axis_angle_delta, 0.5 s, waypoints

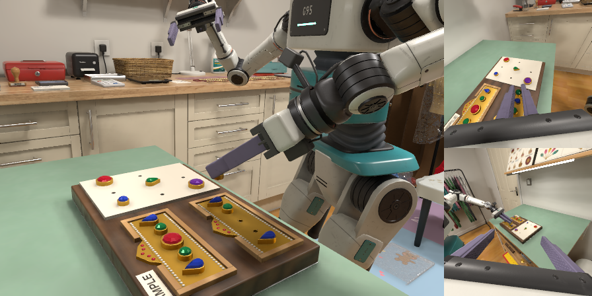R 412 -152 327, 22 90 -39, 89 -35 -30, 128. L 443 313 101, 58 -55 -60, -68 -73 0, 18. Base. Camera 572 832 300, -24 -93 -29, -97 24 3

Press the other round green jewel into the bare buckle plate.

right position: 0.0 0.0 0.0; rotation: -0.95 0.02 -0.31 0.1
left position: -3.5 9.9 -0.2; rotation: -0.01 0.00 1.00 4.6; gripper: 0.0
base: 0.0 0.0 0.0
